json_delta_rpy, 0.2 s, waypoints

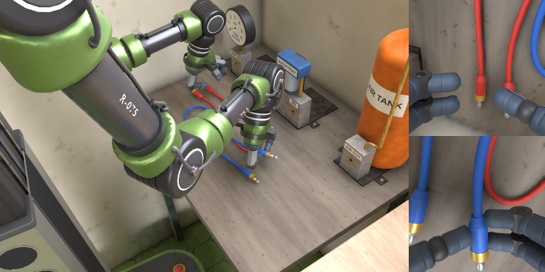R 440 2 34, 18 12 -98, 76 61 21, 8, tips 0 -11 125, 12 14 131, -12 14 131. L 440 299 72, 30 18 -94, -94 -10 -32, 28, tips 0 23 130, 12 -22 130, -12 -22 130. Base. Camera 111 -561 794, 22 66 -72, 91 -41 -11

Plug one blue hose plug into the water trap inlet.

{"right": {"position": {"x": 34.8, "y": 38.4, "z": 6.9}, "rotation": {"roll": 7.7, "pitch": -5.5, "yaw": 24.6}, "grip": 0.00, "thumb": {"thumb_x": 0.0, "thumb_y": 12.8, "thumb_z": -6.8}, "index": {"index_x": 0.0, "index_y": -14.8, "index_z": -9.0}, "middle": {"middle_x": 0.0, "middle_y": -15.4, "middle_z": -9.0}}, "left": {"position": {"x": 0.2, "y": 0.3, "z": -0.1}, "rotation": {"roll": -0.1, "pitch": -0.3, "yaw": -0.2}, "grip": 0.23, "thumb": {"thumb_x": 0.0, "thumb_y": 0.2, "thumb_z": 0.1}, "index": {"index_x": 0.0, "index_y": -0.4, "index_z": 0.2}, "middle": {"middle_x": 0.0, "middle_y": -0.4, "middle_z": 0.2}}, "base": {"forward": -0.5, "left": 0.3, "turn_left": 0.0}}
